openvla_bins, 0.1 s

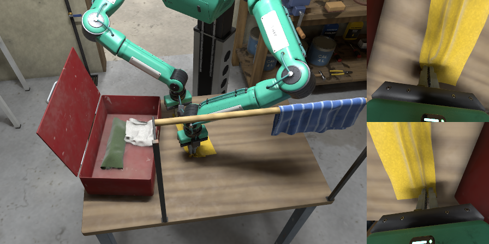R -23 -31 1428, 0 64 77, -94 25 -21, 6. L 36 115 1306, 0 65 76, 95 -25 21, 4. Base. Camera 1091, 0 -64 -77

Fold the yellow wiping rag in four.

128 128 128 128 128 128 20 128 128 128 128 129 128 18 128 128 128
